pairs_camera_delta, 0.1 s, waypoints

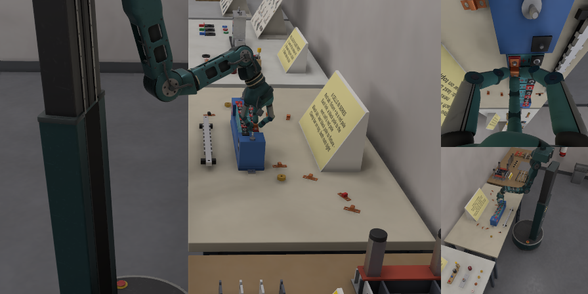R 115 -83 1840, -2 70 71, -87 -37 33, 12, tips 0 -18 152, 16 9 152, -6 3 150. Base. Camera 856, 3 -90 -44

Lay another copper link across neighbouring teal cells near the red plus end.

position x=+11 y=-22 z=-22 rotation rx=-3.0 ry=+0.6 rz=+4.1 grip=+12 thumb thumb_x=+0 thumb_y=-3 thumb_z=+0 index index_x=+3 index_y=+2 index_z=+0 middle middle_x=-11 middle_y=+7 middle_z=+1
